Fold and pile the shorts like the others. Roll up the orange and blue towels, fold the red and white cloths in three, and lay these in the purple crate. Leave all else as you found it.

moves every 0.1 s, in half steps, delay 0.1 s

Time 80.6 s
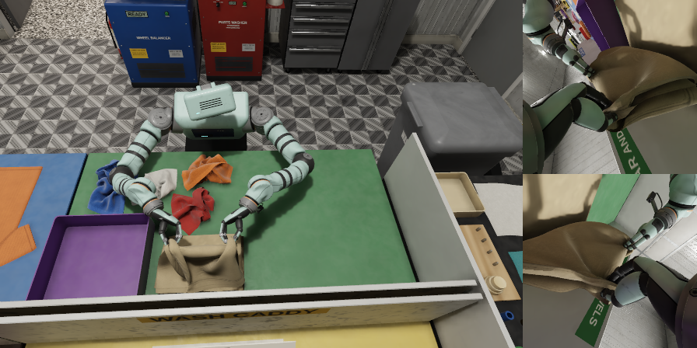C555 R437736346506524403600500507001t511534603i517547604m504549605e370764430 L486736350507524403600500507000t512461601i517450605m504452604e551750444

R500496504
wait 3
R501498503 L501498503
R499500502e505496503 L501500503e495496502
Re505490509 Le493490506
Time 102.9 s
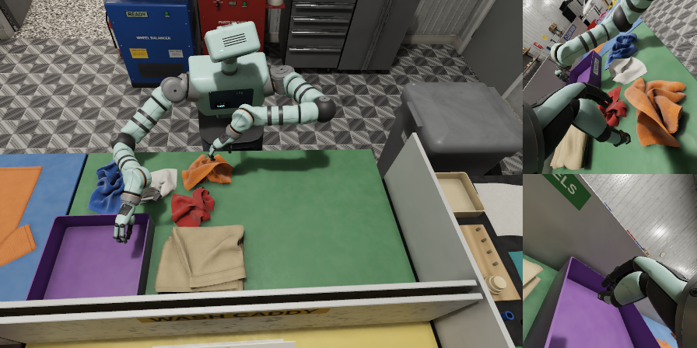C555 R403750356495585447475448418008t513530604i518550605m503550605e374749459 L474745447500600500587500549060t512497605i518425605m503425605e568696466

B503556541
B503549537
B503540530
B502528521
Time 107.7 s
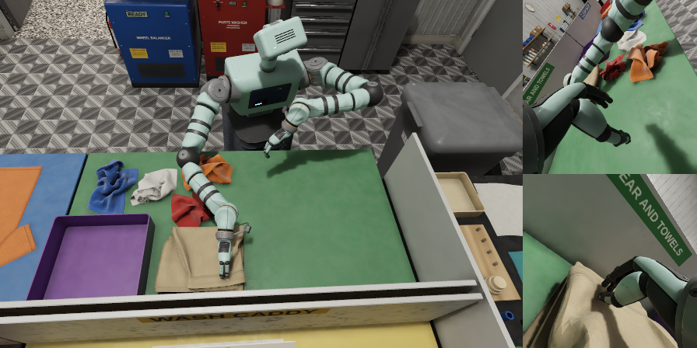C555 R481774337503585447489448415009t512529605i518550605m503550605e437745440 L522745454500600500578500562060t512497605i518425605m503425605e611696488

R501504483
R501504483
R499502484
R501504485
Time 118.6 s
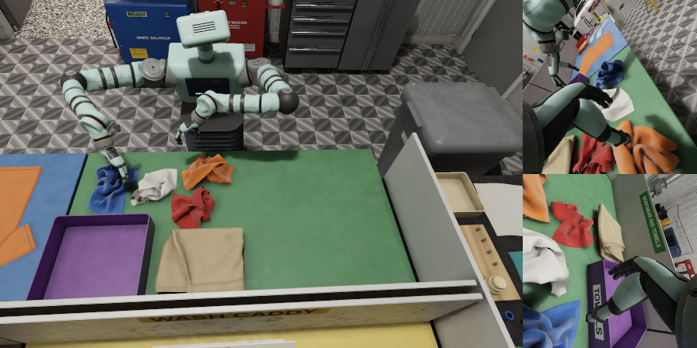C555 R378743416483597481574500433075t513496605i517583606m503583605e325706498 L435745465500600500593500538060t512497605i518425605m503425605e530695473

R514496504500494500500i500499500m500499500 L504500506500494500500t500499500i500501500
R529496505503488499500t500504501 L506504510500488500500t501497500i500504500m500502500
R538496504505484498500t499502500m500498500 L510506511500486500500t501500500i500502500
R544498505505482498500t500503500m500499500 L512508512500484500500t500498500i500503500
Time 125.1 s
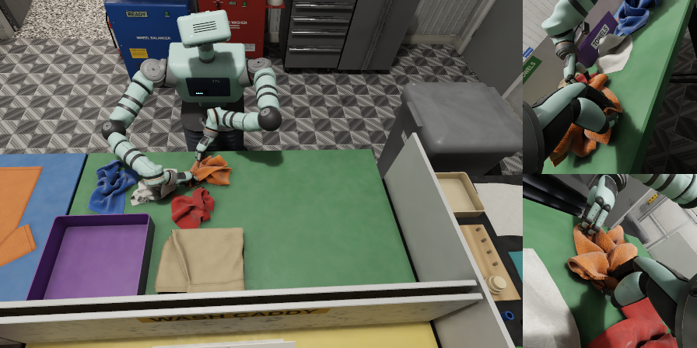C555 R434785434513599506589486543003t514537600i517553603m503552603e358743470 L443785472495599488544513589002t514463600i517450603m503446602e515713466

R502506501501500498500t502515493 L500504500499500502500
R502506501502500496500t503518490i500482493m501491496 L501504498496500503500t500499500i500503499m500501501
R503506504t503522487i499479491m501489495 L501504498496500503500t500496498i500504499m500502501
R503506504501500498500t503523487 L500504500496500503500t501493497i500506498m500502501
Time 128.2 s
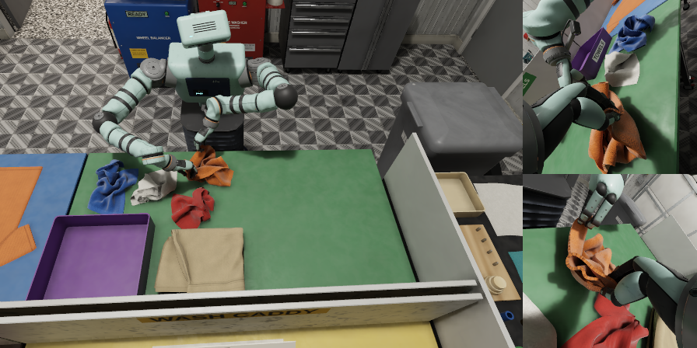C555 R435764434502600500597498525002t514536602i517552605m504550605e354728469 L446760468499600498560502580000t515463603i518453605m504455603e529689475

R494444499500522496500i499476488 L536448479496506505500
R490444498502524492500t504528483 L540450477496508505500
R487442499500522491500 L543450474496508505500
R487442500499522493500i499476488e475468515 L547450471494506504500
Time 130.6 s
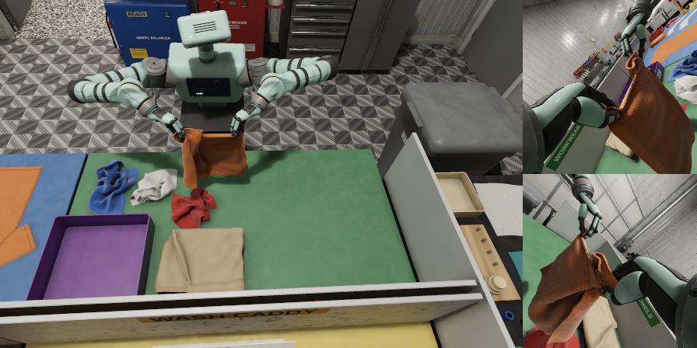C555 R436705433536591478577458453000t515538602i517554606m504547604e339701482 L485705439472591468560542568000t516461603i519450606m503459603e569686513

hold
R497498501 Li497528486
hold
Lt502470481i497528486
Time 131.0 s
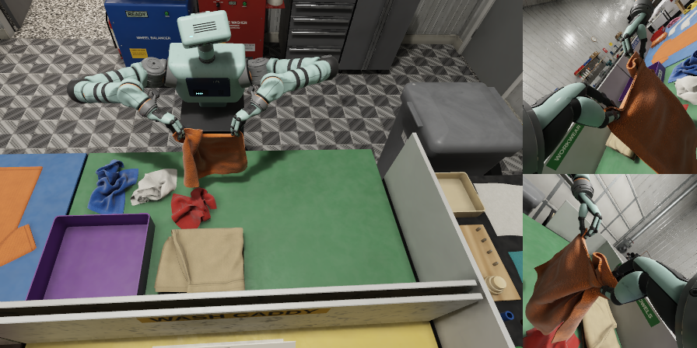C555 R435705433537591478577458453000t515538602i518554606m504547604e339701482 L485705438471590468559543568000t516461603i519451606m503460602e569686513

hold
Lt502469480
Li497529485
hold
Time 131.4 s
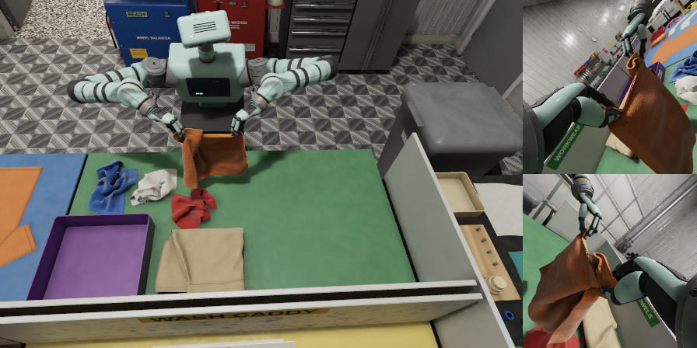C555 R436705433537591478577458453000t515538602i518554606m504547604e339701482 L485705438471590468559543568000t516461603i518451606m503460602e569686513

Lm502506497
hold
hold
hold
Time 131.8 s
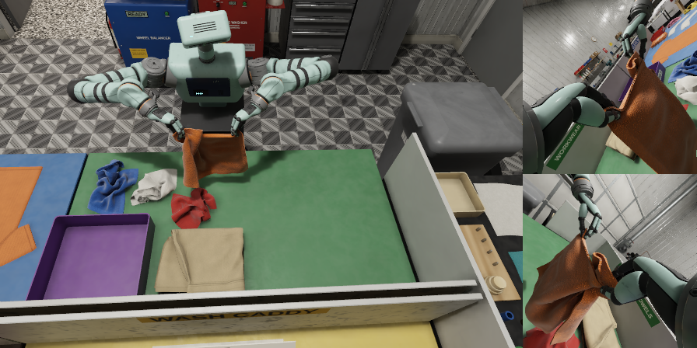C555 R436705433537591478577458453000t515538602i518554606m504547604e339701482 L485705438471590468559543568000t517461603i519451607m506459603e569686513

hold
hold
hold
hold
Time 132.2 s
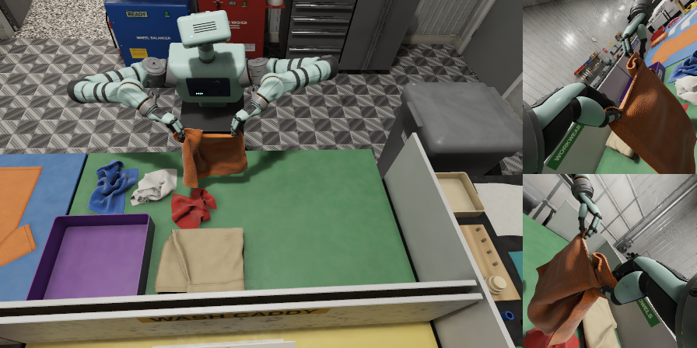C555 R436705433537591478577458453000t515538602i518554606m504547604e339701482 L485705438471590468559543568000t518461603i520451607m506459604e569686513

hold
hold
hold
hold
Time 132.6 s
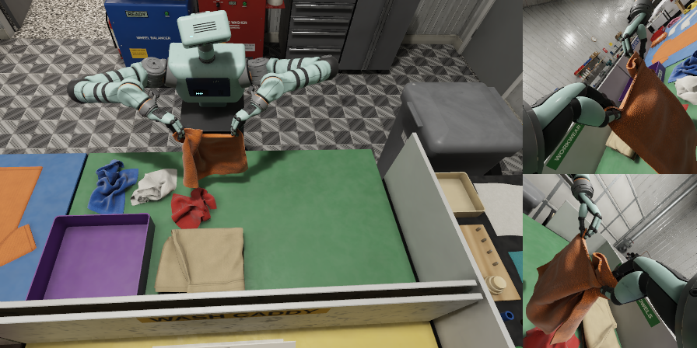C555 R436705433536591478577458453000t515538602i518554606m504547604e339701482 L485705438471590468559543568000t518461603i520451607m506459604e569686513

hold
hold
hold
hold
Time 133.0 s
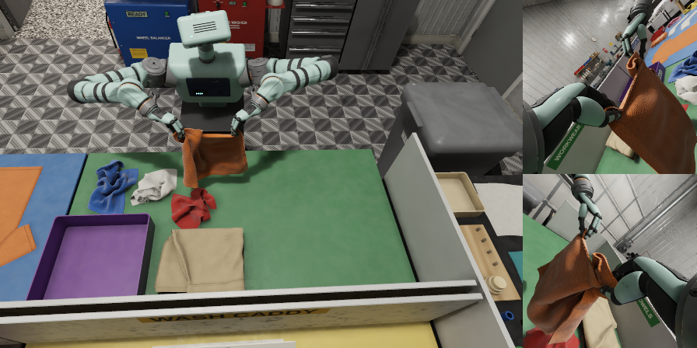C555 R436705433536591478577458453000t515538602i518554606m504547604e339701482 L485705438471590468559543568000t518461603i520451607m506459604e569686513

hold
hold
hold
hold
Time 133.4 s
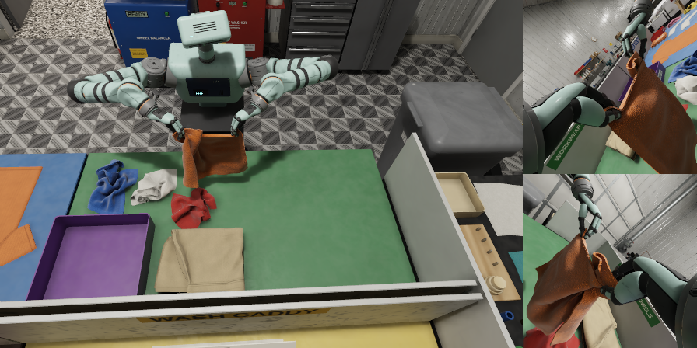C555 R436705433536591478577458453000t515538602i518554606m504547604e339701482 L485705438471590468559543568000t518461603i520451607m506459604e569686513

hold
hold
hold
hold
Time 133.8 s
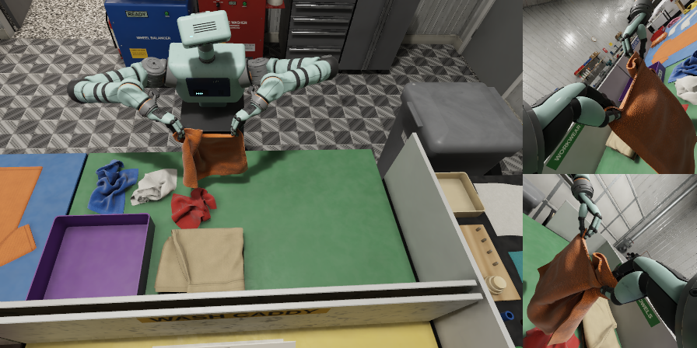C555 R436705433536591478577458453000t515538602i518554606m504547604e339701482 L485705438471590468559543568000t518461603i520451607m506459604e569686513

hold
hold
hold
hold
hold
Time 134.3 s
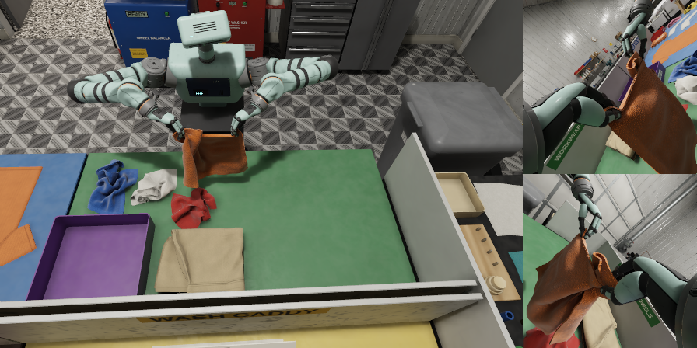C555 R436705433537591478577458453000t515538602i518554606m504547604e339701482 L485705438471590468559543568000t518461603i520451607m506459604e569686513

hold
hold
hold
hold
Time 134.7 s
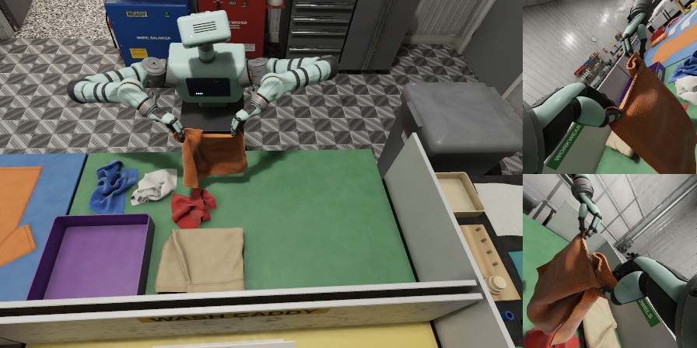C555 R436705433536591478577458453000t515538602i518554606m504547604e339701482 L485705438471590468559543568000t518461603i520451607m506459604e569686513

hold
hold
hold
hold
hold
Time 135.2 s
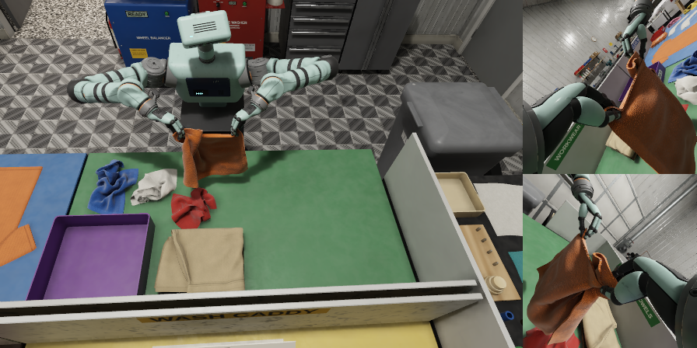C555 R436705433536591478577458453000t515538602i518554606m504547604e339701482 L485705438471590468559543568000t518461603i520451607m506459604e569686513

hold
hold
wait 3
B500504500
B501512500
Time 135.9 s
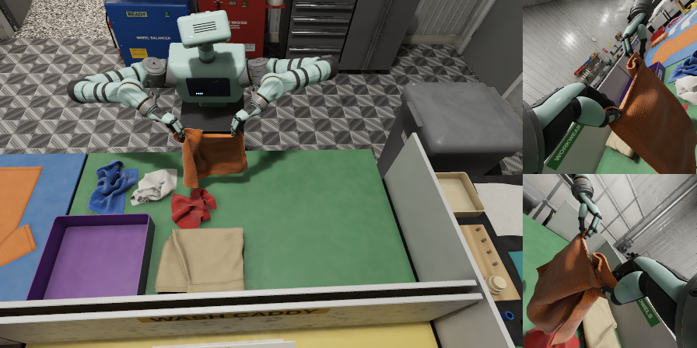C555 R436705433537591478577458453000t515538602i518554606m504547604e339701482 L485705438471590468559543568000t518461603i520451607m506459604e569686513

B501522500
B501532500
B502542500
B503550499
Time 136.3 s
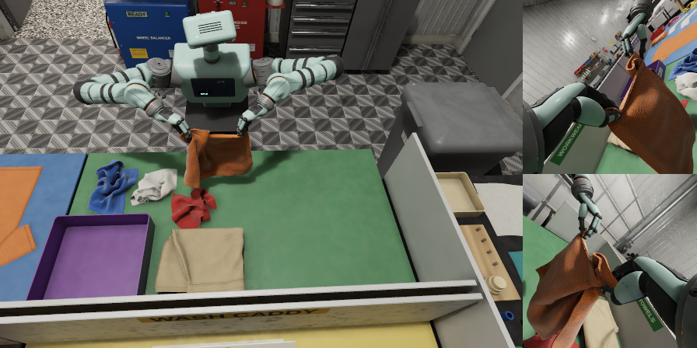C555 R443705433537590478577457453000t515538602i518554606m504547604e348701482 L493705438472590468560543568000t518461603i520451607m506459604e579686513

B503556499
B503561500
L503500504 B503564500
B504566500
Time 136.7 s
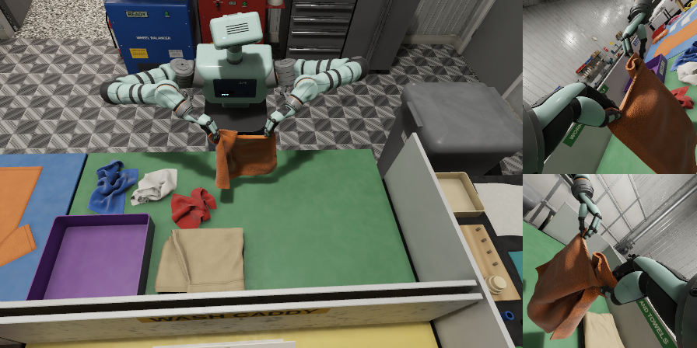C555 R468705433537590478577457453000t515538602i518554606m504547604e372701482 L518705439471590468560543568000t518461603i520451607m506459604e603686513

B504567500
B503566499
B503563499
B503559500
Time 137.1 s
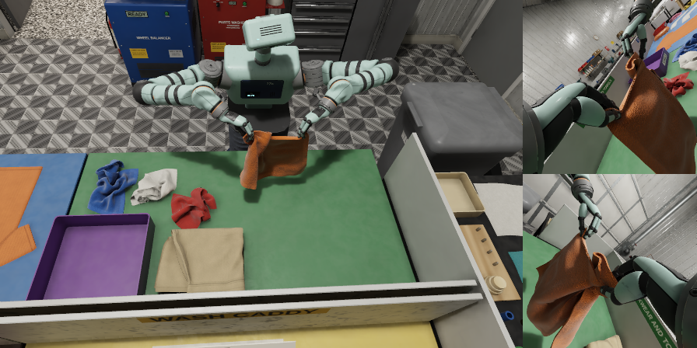C555 R498705433536591478577458453000t515538602i518554606m504547604e401701483 L547705439471590468560543568000t518461603i520451607m506459604e632686513

B503553500
B503545500
B502537500
B501528500
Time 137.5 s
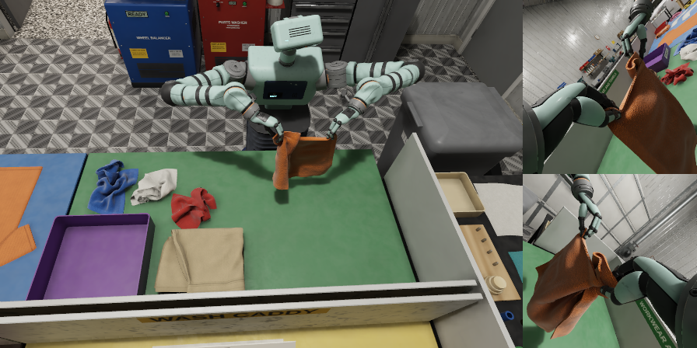C555 R522705434536591478577458453000t515538602i518554606m504547604e424701483 L572705439471590468559543568000t518461603i520451607m506459604e655686513

B501519500
hold
hold
hold
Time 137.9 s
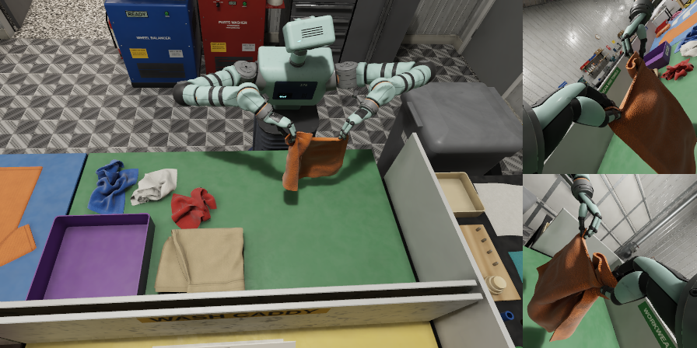C555 R531705434536591478577458453000t515538602i518554606m504547604e433701483 L580705439471590468559543568000t518461603i520451607m506459604e664686513

hold
hold
hold
hold
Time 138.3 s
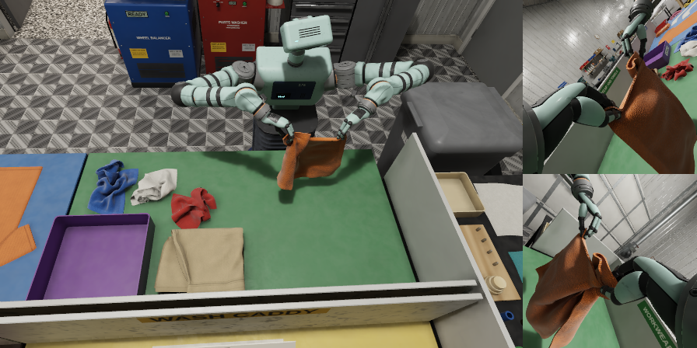C555 R529705434537590478577457453000t515538602i518554606m504547604e433701483 L579705439471590468560543568000t518461603i520451607m506459604e664686513

hold
hold
R498498504500500500500 L498496504500500500500
Rt501523487i499475489m500491495
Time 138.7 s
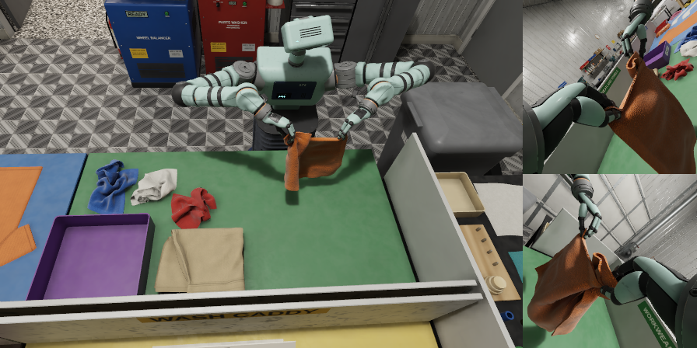C555 R530705434536591478577458453000t515538602i518554606m504547604e433701483 L579705439471590468560543568000t518461603i520451607m506459604e664686513

Rt500516492i499480492m500494497
R497498501t500512495i500483494m500495498
Rt499508497i500485496m500497499
R496498500t498506498i499487496 L499500502
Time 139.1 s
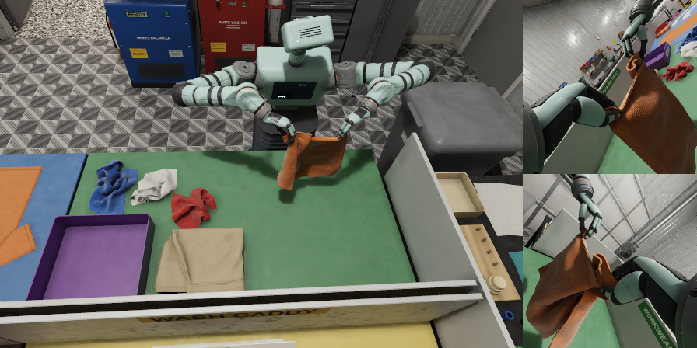C555 R530705434537590478577457453000t516538602i518554606m503547604e433701483 L579704439471590468559543568000t518461603i520451607m506459604e664686513

R492498498t498505498i499488496m500498499
R486498496t498505498
R482498496t497504499i500489497m500499500
R482498496t498503499i500492498
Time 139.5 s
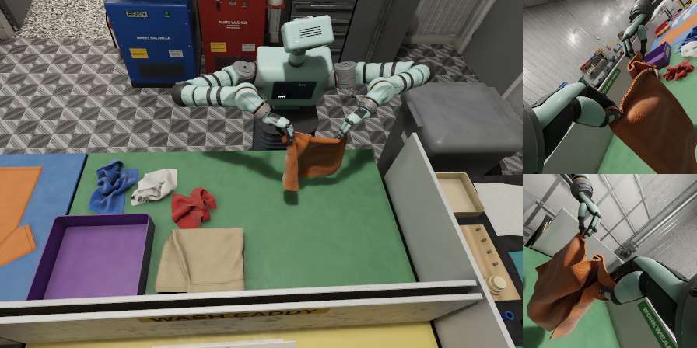C555 R529705433536591478577457453000t516537603i518551606m503547605e433701483 L579704439471590468559543568000t518461603i519452606m506459604e664686513

R482498496i500493498
R482498496
R481498493t498504499
R479498492
